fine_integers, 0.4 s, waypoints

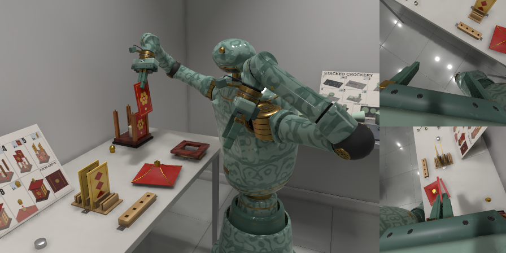R 478 -206 373, 30 47 -83, 76 -65 -9, 3. L 306 375 328, 43 0 -90, -32 -93 -15, 110. Base. Camera 604 1119 649, -23 -91 -33, -97 26 -2
47767,-20592,37277,-24966,-11154,-6994,296,30647,37467,32847,-29378,5450,-6714,11000,0,0,0

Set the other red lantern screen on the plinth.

46417,-34764,41562,-25527,-10383,-7151,0,30633,37448,32857,-29366,5448,-6715,11000,-1,-2,0
